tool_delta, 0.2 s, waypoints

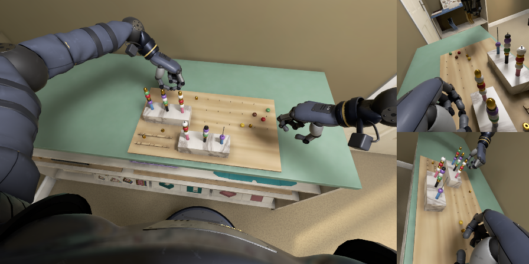R 269 448 252, -5 100 -5, -74 0 68, 11, tips 17 29 106, 17 66 108, 6 44 74, -10 40 66, -21 39 59. L -99 492 466, -1 95 -31, -100 -1 0, 2, tips 18 -34 106, 18 -57 108, 7 -43 67, -10 -41 59, -21 -40 53. Base. Head 8 60. Camera 609, 0 86 50, 100 0 0

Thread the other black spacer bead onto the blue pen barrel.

R500500500500500500499t500500500i500500500m500500499r500500500l500500500 L529483462506500486498t500499499i500503499m500500500r500500500l500500500 B500500500
